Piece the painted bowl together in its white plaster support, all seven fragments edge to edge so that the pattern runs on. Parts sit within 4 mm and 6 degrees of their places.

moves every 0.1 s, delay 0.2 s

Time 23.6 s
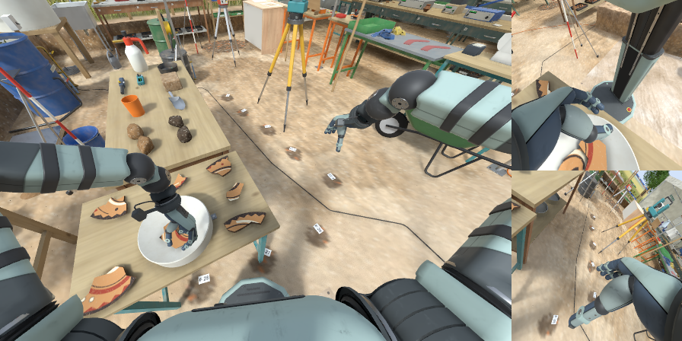C553 R566602359493599491493509599081t513490603i518589604m503590605r489590602e602537279 L443632281466574442408461504027t513480604i520441605m505440606r492466555e404538276 E494552

L498500500501499500500i500501500m500502500
L490499507508497496500t500496500i500505500m500505500
L480500516516494491500m500505500
L468510526523492488500t500496500i500505500m500505500
L459522534527491487500t500496500i500505500m500506500e460526465
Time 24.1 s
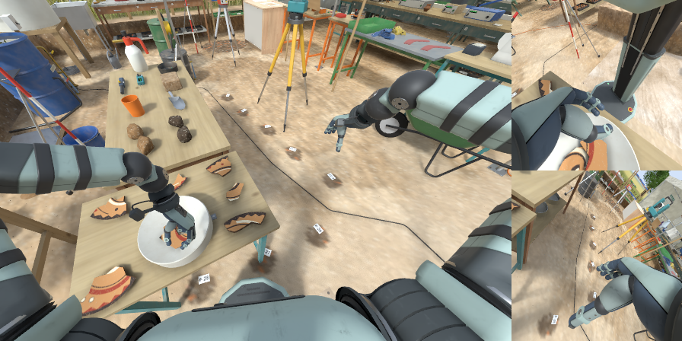C553 R566602359493599491493509599081t513490603i518589604m503590605r489590602e602537278 L440632284471579446407464498022t513478604i520444605m505444606r492466555e397538269 E494552

L458531538528491488500i500505500m500505500e463535469
L461536536527491490500t500496500i500505500m500506500e470539474
L471536526523493493500t500496500i500504500
L482532515518495495500t500496500
L492519506510497497500t500496500
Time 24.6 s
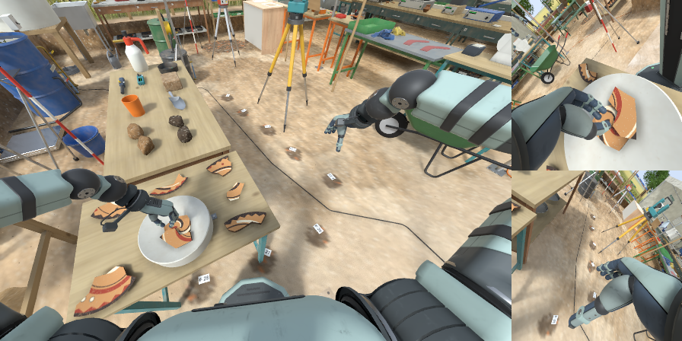C553 R566601359493599491493509599081t513490603i518589604m503590605r489590602e603537279 L422647304496599487405492471008t513473604i520451605m505452606r492466555e381554253 E494552

Lt500497499i499503499m500502499
Lt499500500i499500500m500500499
Lt500499500m500499500
Li500499500
hold
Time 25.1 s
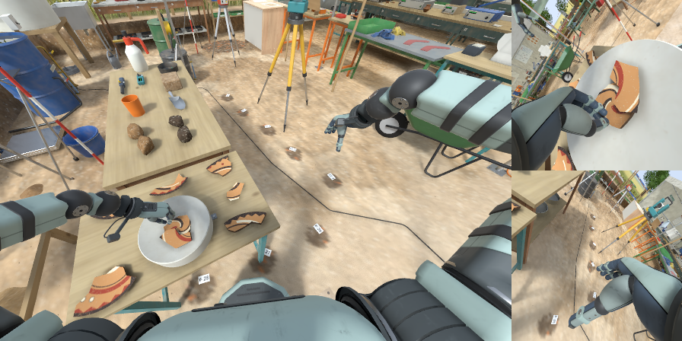C553 R566601359493599491493509599081t513490603i518589604m503590605r489590602e602537279 L419654307500600499406500467002t513469604i520454605m505454605r492466555e378559251 E494552

hold
L501499499
hold
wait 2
L502502498501500500500
L503505497
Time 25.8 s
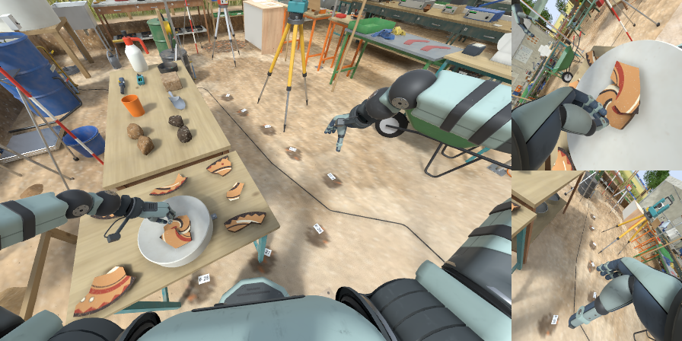C553 R566601359493599491493509599081t513490603i518589604m503590605r489590602e602537279 L419653307500600499406500467002t513468604i520453605m505453605r492466555e379559251 E494552

L503507497
L503507497
L502506498
L502506498
L501504496
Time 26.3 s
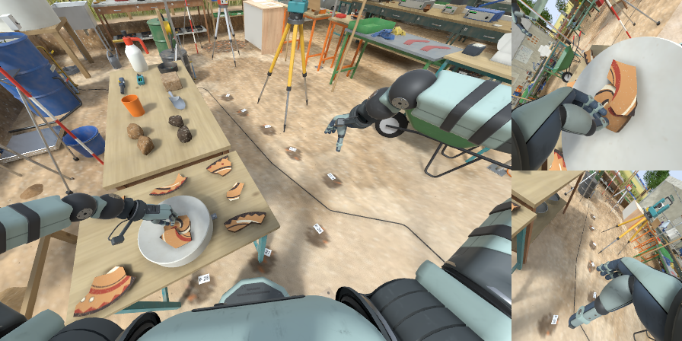C553 R566601359493599491493509599081t513490603i518589604m503590605r489590602e602537279 L420657306500600500406500467002t513468604i520453605m505453605r492466555e379560253 E494552

L502501494
L502499493
L502499493
L502499494
L502499494
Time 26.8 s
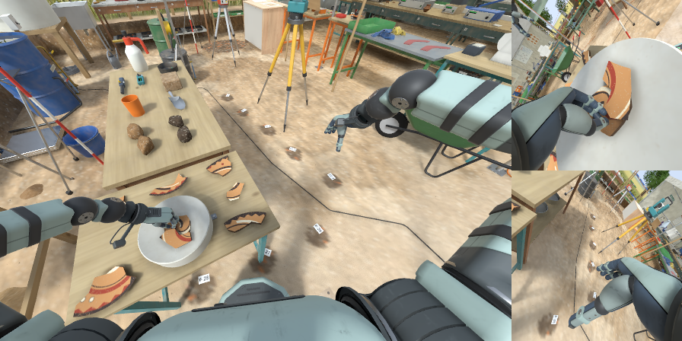C553 R566601359493599491493509599081t513490603i518589604m503590605r489590602e602537279 L421658304500600500406500467002t513468604i520453605m505453605r492466555e378561251 E494552

L502499493
L502500493
L502500493i501500501
L502499493
L502499494
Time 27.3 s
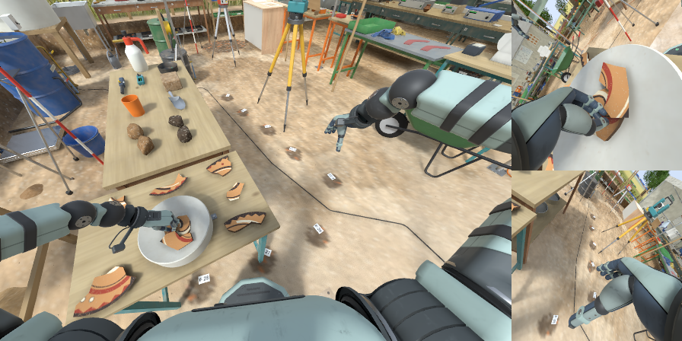C553 R566601359493599491493509599081t513490603i518589604m503590605r489590602e602537279 L422658301500600500406500467002t513468604i520453605m505453605r492466555e377561250 E494552

L502499494
L502499493i500499500
L502500493
L502500493
L502500493
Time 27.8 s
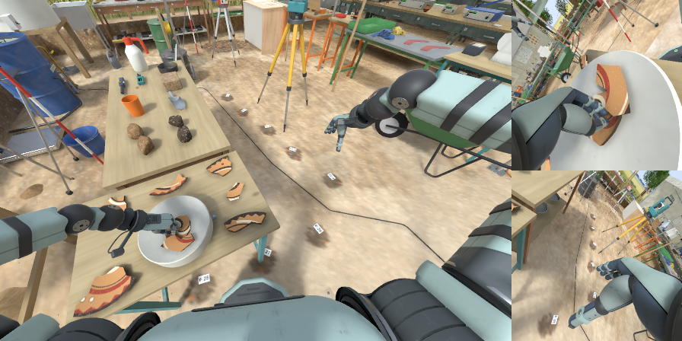C553 R566601359493599491493509599081t513490603i518589604m503590605r489590602e602537279 L423658298500600500406500467001t513468604i520454605m505453605r492466555e376562247 E494552

L502500493
L502500492
L502500492t500501501i500498500e497505493
L502500493e498505495
L502501493t501501501e498502496
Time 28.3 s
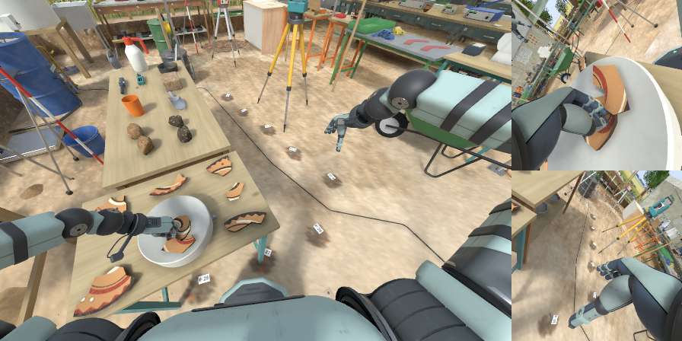C553 R566602359493599491493509599081t513490603i518589604m503590605r489590602e602537279 L424658295500600500405500467001t512467604i520454605m505453605r492466555e375563243 E494552

L502501492
Lt503501500
L500501496t504502500
L499500500
L498497503t504502501
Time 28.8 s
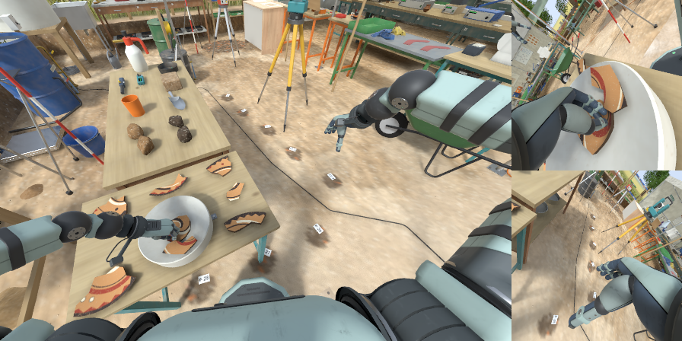C553 R566602359493599491493509599081t513490603i518589604m503590605r489590602e602537279 L425658293500600500405500467002t511467604i520453605m505453605r492466555e375564242 E494552

L498488502i500501500
L499477500t500500501
L500471499t498499500
L500468498
L500467498
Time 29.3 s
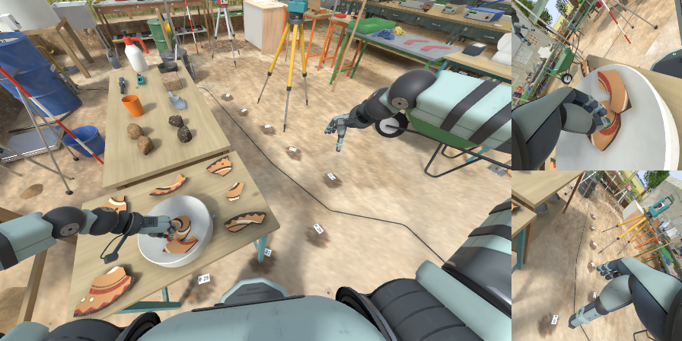C553 R566602359493599491493509599081t513490603i518589604m503590605r489590602e602537279 L424650294500600500405500467003t514469605i520453605m505453605r492466555e375562238 E494552

L500469498e497505485
L500481499
L500493499
L499499499500500500500
hold
